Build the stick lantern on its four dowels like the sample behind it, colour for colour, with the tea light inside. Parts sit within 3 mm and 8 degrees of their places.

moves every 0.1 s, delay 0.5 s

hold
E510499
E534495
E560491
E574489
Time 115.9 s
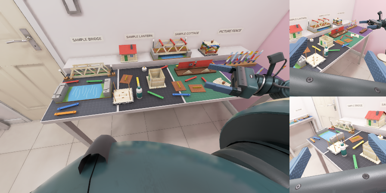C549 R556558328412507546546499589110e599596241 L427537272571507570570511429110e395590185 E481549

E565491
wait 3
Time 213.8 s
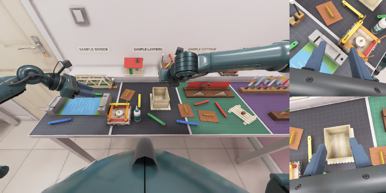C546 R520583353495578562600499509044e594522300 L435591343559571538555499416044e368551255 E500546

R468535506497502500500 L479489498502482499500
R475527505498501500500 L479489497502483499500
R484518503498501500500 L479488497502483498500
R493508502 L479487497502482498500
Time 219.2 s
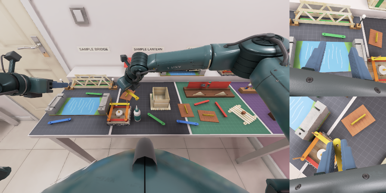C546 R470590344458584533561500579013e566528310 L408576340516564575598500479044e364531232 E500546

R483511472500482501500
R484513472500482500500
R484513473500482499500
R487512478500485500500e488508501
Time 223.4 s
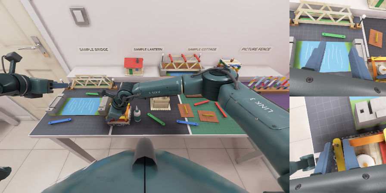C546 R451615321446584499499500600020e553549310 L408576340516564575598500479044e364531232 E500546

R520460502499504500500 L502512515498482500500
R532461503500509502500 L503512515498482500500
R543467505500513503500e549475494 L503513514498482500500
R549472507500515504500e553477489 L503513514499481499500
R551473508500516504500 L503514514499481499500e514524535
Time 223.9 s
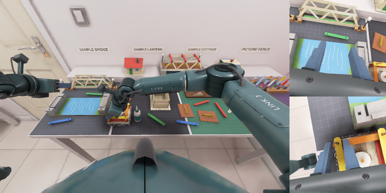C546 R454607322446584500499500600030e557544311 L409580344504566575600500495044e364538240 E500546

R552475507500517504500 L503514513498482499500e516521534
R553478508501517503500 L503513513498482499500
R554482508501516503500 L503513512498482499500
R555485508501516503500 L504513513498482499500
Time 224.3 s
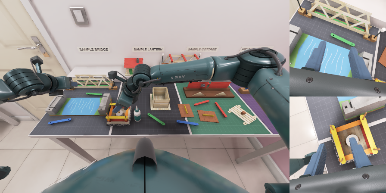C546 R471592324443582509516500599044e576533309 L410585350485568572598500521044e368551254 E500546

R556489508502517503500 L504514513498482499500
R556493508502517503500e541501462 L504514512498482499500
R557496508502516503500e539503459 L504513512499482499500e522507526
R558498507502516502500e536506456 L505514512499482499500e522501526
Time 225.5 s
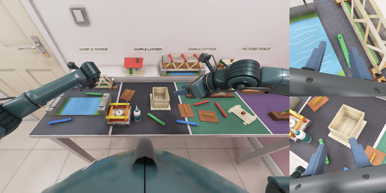C546 R541578334456572554578500563044e628533262 L415602366443574536553501585044e395564291 E500546

R557499506503515501500 L506512511500484498500e531492517
R552500505503514501500 L505510509500486498500e529493514
R539500504502511501500 L503506505500492499500e518496508
R526500503502508500500
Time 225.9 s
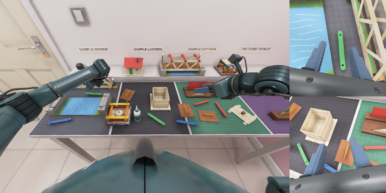C546 R566578337468568566590500543044e633536244 L417608371437576519530501596044e407561300 E500546

R514499501
hold
hold
R499500501
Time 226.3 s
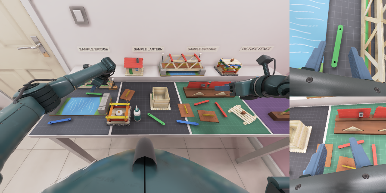C546 R587578339481565573597501525044e633539232 L420612375436577507511500599044e419559305 E500546

L498501500500500500480
L492506501e497498500
L486511502e496497500
R500500500 L480516504
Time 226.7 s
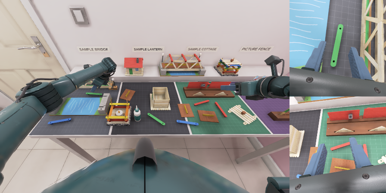C546 R591578340484564575598500521044e633539231 L420612375436577507511500599044e419559305 E500546

L477519505500501500500
L481521504
L486521502
L494517501
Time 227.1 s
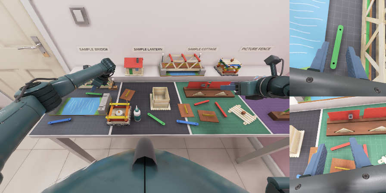C546 R591578340484564575598500521044e634539231 L416614375436577506511500599025e418558305 E500546

L498512501
L500507500
hold
hold
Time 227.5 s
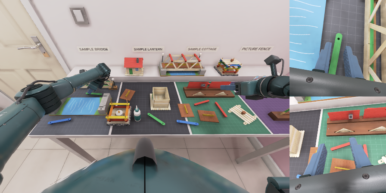C546 R591578340484564575598500521044e634539231 L409623377436577507511501599024e418561305 E500546

L500499500500500500484
L500500500
hold
hold
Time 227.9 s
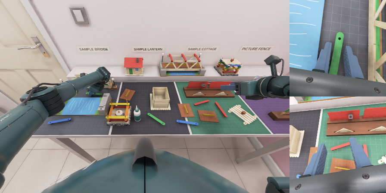C546 R591578340484564575598500521044e634539231 L408626377436577507512500599024e419562304 E500546

hold
L501501500500500500495
hold
hold
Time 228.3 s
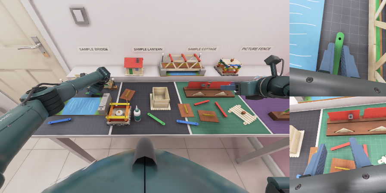C546 R591578340484564575598500521044e633539231 L408626377436577507512500599013e419562304 E500546

L501490499
L502479498500501500500
L505471495501507500500
L511472491500514500500
L514473487500517500500
L516475485500518500500
L517478484500518500500
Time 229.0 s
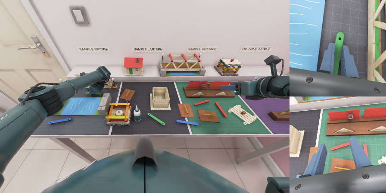C546 R591578340484564575598500521044e634539231 L409622376436577508512500599013e417561304 E500546

L518480483500519500500
L519482483499519500500
L520484482499519500500
L521486481500519500500
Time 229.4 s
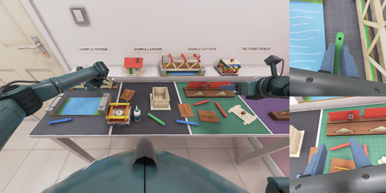C546 R591578340483564575598500522044e634539231 L414611371440577522534500594013e403556299 E500546

L521489481500518500500
L522491480500518500500
L523493479499518500500
L524495478499519500500
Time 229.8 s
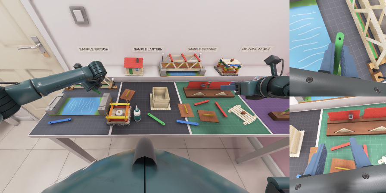C546 R591578340483564575598500521044e634539231 L422603364449577538559500581013e394553294 E500546

L524497477500519500500
L525499476500519500500e492496492
L526500476500519500500
L526500476500518500500
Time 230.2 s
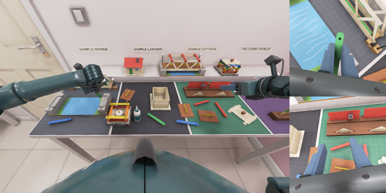C546 R591578340483564575598500521044e634539231 L431599355461577550578500562013e388551289 E500546

L526501475499518500500
L526500475499519500500
L525501476500518500500
L521501479500515500500
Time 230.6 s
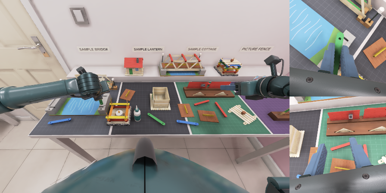C546 R591578340484564575598500521044e634539231 L442598345476577559592500538013e385550286 E500546

L516501484500512500500
L509500492500507500500
hold
L500500500
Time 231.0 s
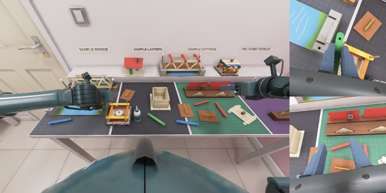C546 R591578340484564575598500521044e634539231 L453598334493578563599500512013e383551284 E500546

hold
L499500501
L497502507
L495505515500501500500
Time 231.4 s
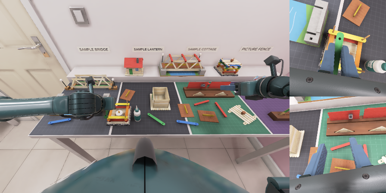C546 R591578340484564575598500521044e634539231 L457598330500578563600500501013e383551283 E500546

L493507520499502500500e496496497
L492507520
L494506515500501500500
L497506508
L498506504
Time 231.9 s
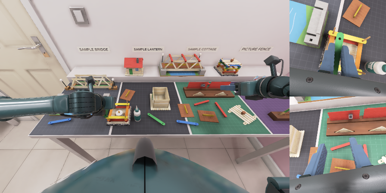C546 R591578340484564575598500521044e634539231 L456599333500578563600500500013e382551283 E500546

L499505502
L500505500
L501504500
L500503500
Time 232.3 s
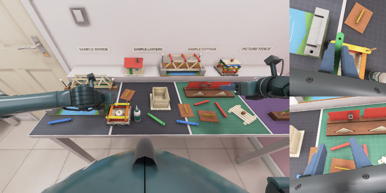C546 R591578340484564575598500521044e634539231 L454602339501578562600500498013e381550282 E500546

L500501500
hold
hold
L500507500
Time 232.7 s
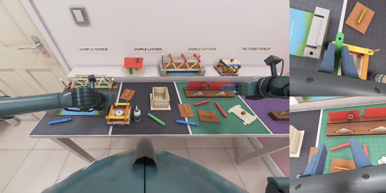C546 R591578340484564575598500521044e634539231 L454604340501578562600500498013e382551282 E500546

L500515500
L500518500
L500516500
L500512500
L500508500
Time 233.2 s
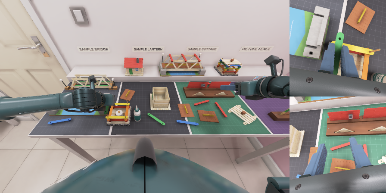C546 R591578340484564575598500521044e633539231 L453605340501578562600500498013e382552282 E500546

hold
L500501500500500500510
L500500500500500500507
hold
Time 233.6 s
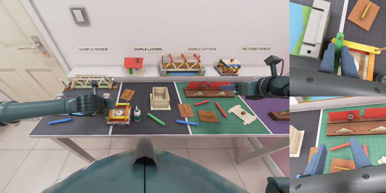C546 R591578340484564575598500521044e634539231 L454612339501578562600500498013e382555281 E500546

hold
hold
hold
R489505498500497500500 L500490497
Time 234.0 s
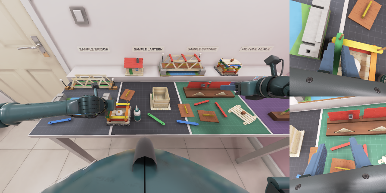C546 R591578340484564575598500521044e634539231 L454613339501578562600500498022e382556281 E500546

R477510495499494500500 L498479494500501500524e495489497
R464516492499491500500 L491468492501501500500e489481491
R456520490499488500500 L482464493502502500500
R450522489499486499500 L470466497504504500500
R449522489498486499500 L459472501505505500500
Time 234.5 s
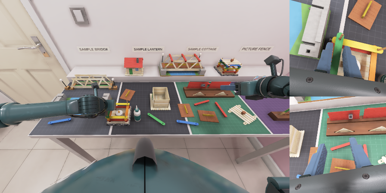C546 R589578339483564575597500523044e634539231 L454611339501578562600500498020e382555281 E500546

R448523488498486499500 L454474503506505500500
R449523488499487500500 L454474503506505500500
R450523488499487500500 L454474503506506500500
R449522488499486499500e489504541 L454474504506506500500
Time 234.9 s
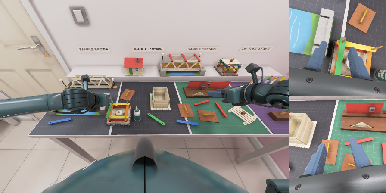C546 R572586336471566570592500538044e633538238 L446597337504576565600500495044e375547273 E500546

R449522488499486499500e484505544 L456476504505505500500
R450522489499486499500 L460478503505504499500
R452523488499487499500 L469483502504504499500
R456520489499488499500 L479488501
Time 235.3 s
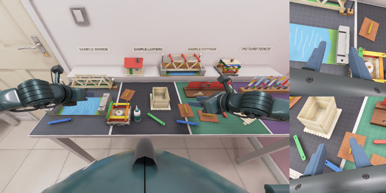C546 R550596330459567561583500556044e631539253 L427586338509570570599500487044e365540250 E500546

R467515492499491500500 L490494501501501501500
R478510494499493500500e487505518
R490505497e493499510
R496501499e498498504
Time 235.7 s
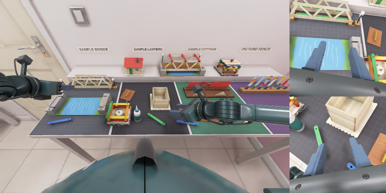C546 R529605325448569551570500571044e624543271 L410577340515565574598500481044e364536234 E500546

Re500501500
hold
hold
R496506503500500500480
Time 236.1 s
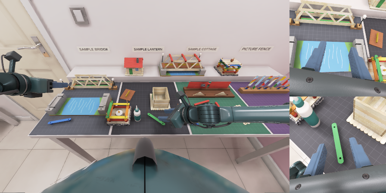C546 R519610322444569545563501578044e618546279 L408576340515565575598501480044e364536232 E500546

R492513506
R489519508500499500500
R488522508
R491522506
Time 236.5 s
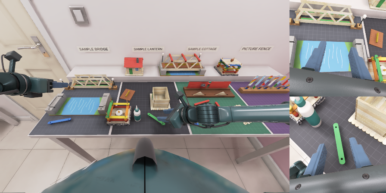C546 R519610322444569545563501578044e618546279 L408576340515565575598501480044e364536232 E500546

R495519503
R498515501501500499500
R499510500e499511497
R500506500500500500500e500507497
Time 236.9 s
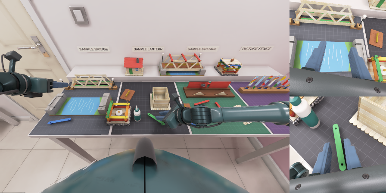C546 R514617325443569544562501578024e614552283 L408576340515565575598501480044e364536232 E500546

Re501503498
hold
R500500500500500500484
hold
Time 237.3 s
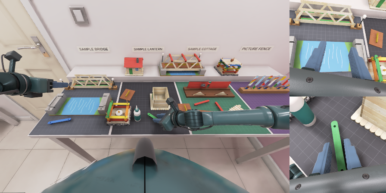C546 R513623326444570545562500579024e612557284 L408576340515565575598501480044e364536232 E500546

Re501504497
hold
hold
hold
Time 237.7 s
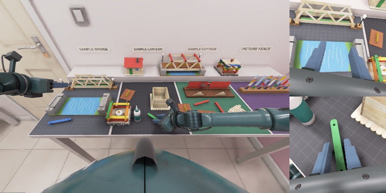C546 R513624326443569545562500578024e612558283 L408576340515565575598501480044e364536232 E500546

R500490500500500500495
R498479500500501500500
R494469501500506500500
R489463502500511500500e491494511
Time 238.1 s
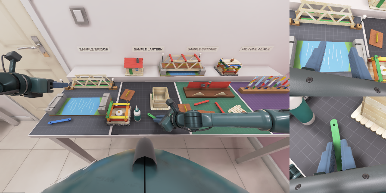C546 R513624326443569545562500578013e612559283 L408576340515565575598501480044e364536232 E500546

R484459502500515500500e485495518
R482457502500517500500e478496523
R482457502500518500500e471495527
R481460502500518500500e466494529
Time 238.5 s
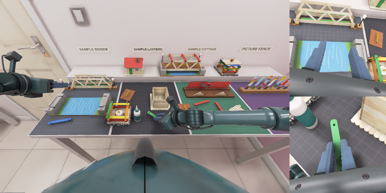C546 R512617326445569547565500576013e612557283 L408576340515565575598501480044e364536232 E500546

R478466502500518500500e456493531
R473473501500518500500
R466483501500518500500
R462494501500518500500
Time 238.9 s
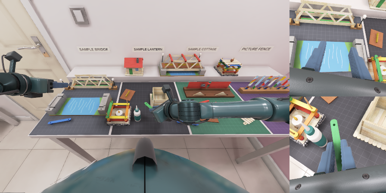C546 R505599327457570558581500559013e604555292 L408576340515565575598501480044e364536232 E500546

R459503500501518500500e430493518
R459509499501517500500e431479513
R462514500500517500500e435479506
R467518500500516500500e443485500
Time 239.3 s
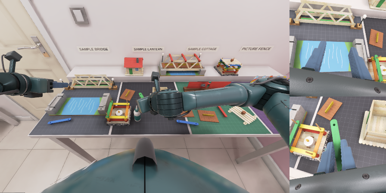C546 R494587328474570566593500536013e582553305 L408576340515565575598501480044e364536232 E500546

R475515500500512500500e456488497
R483510499500508501500e470491496
R492505499e487494498
hold
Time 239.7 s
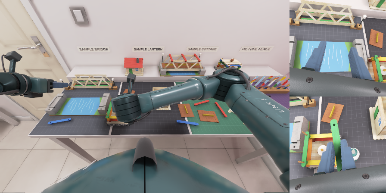C546 R477591328492570571599500511013e554548311 L408576340515565575598501480044e364536232 E500546

hold
hold
R504504507500499499500
R509509513
